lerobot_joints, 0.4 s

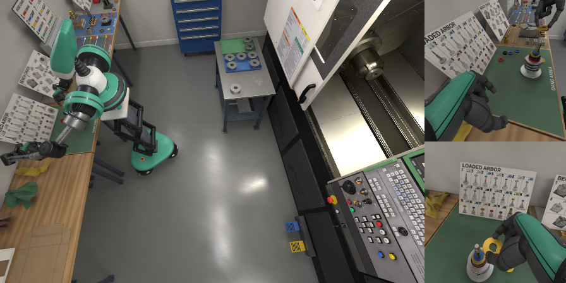R joints 36 57 -56 136 28 -65 93, 398 -64 245, 8 51 -86, 99 -16 0, 17, tips 15 25 124, 16 68 125, 6 45 63, -11 43 56, -22 41 51. L joints 66 50 -73 58 125 -78 -48, 497 273 202, -41 -28 -87, -57 82 1, 35, tips 15 -13 125, 15 -81 125, 7 -44 74, -10 -41 66, -21 -39 60. Torso joints 429. Base. Camera -684 943 1361, -4 -43 -90, -99 13 -2
{"right_j1.pos": 36.3, "right_j2.pos": 57.0, "right_j3.pos": -56.2, "right_j4.pos": 135.6, "right_j5.pos": 28.2, "right_j6.pos": -64.8, "right_j7.pos": 93.0, "right_grip.pos": 17, "right_thumb_x.pos": 14.7, "right_thumb_y.pos": 24.9, "right_thumb_z.pos": 123.9, "right_index_x.pos": 15.7, "right_index_y.pos": 68.3, "right_index_z.pos": 125.1, "right_middle_x.pos": 6.4, "right_middle_y.pos": 45.1, "right_middle_z.pos": 62.8, "right_ring_x.pos": -10.5, "right_ring_y.pos": 43.0, "right_ring_z.pos": 55.8, "right_little_x.pos": -21.9, "right_little_y.pos": 41.4, "right_little_z.pos": 51.0, "left_j1.pos": 66.1, "left_j2.pos": 50.2, "left_j3.pos": -73.5, "left_j4.pos": 57.8, "left_j5.pos": 124.9, "left_j6.pos": -77.7, "left_j7.pos": -48.0, "left_grip.pos": 36, "left_thumb_x.pos": 15.5, "left_thumb_y.pos": -12.7, "left_thumb_z.pos": 124.5, "left_index_x.pos": 15.2, "left_index_y.pos": -80.6, "left_index_z.pos": 125.4, "left_middle_x.pos": 6.7, "left_middle_y.pos": -43.9, "left_middle_z.pos": 73.9, "left_ring_x.pos": -9.8, "left_ring_y.pos": -40.6, "left_ring_z.pos": 65.9, "left_little_x.pos": -21.0, "left_little_y.pos": -38.8, "left_little_z.pos": 59.9, "t1.pos": 429.3, "forward.pos": 0.0, "left.pos": 0.0, "turn_left.pos": 0.0}

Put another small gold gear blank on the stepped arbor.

{"right_j1.pos": 37.9, "right_j2.pos": 53.0, "right_j3.pos": -58.1, "right_j4.pos": 134.2, "right_j5.pos": 26.6, "right_j6.pos": -67.0, "right_j7.pos": 93.6, "right_grip.pos": 2, "right_thumb_x.pos": 16.2, "right_thumb_y.pos": 41.7, "right_thumb_z.pos": 119.0, "right_index_x.pos": 17.7, "right_index_y.pos": 51.2, "right_index_z.pos": 120.0, "right_middle_x.pos": 6.4, "right_middle_y.pos": 44.7, "right_middle_z.pos": 63.2, "right_ring_x.pos": -10.8, "right_ring_y.pos": 43.2, "right_ring_z.pos": 55.4, "right_little_x.pos": -21.5, "right_little_y.pos": 41.4, "right_little_z.pos": 51.1, "left_j1.pos": 66.1, "left_j2.pos": 50.1, "left_j3.pos": -73.5, "left_j4.pos": 57.6, "left_j5.pos": 125.0, "left_j6.pos": -77.8, "left_j7.pos": -48.1, "left_grip.pos": 36, "left_thumb_x.pos": 15.5, "left_thumb_y.pos": -12.9, "left_thumb_z.pos": 124.5, "left_index_x.pos": 15.0, "left_index_y.pos": -80.9, "left_index_z.pos": 125.4, "left_middle_x.pos": 6.7, "left_middle_y.pos": -43.9, "left_middle_z.pos": 74.0, "left_ring_x.pos": -9.9, "left_ring_y.pos": -40.6, "left_ring_z.pos": 65.9, "left_little_x.pos": -20.8, "left_little_y.pos": -38.7, "left_little_z.pos": 60.0, "t1.pos": 429.2, "forward.pos": 0.0, "left.pos": 0.0, "turn_left.pos": 0.0}
